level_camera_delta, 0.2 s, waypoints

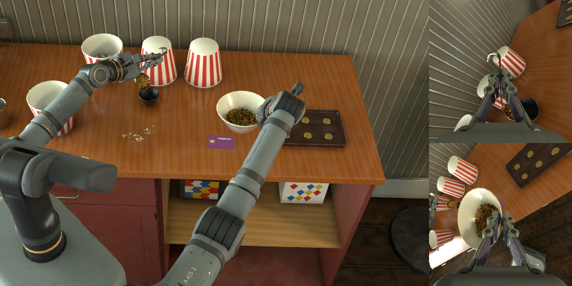R 176 986 987, -10 77 63, 74 48 -47, 7. L -134 1032 1277, 70 25 67, 40 64 -66, 2. Camera 2125, 3 74 67, 100 -4 0

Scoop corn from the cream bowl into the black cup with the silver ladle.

R500499500501500501494 L525518483517500525498
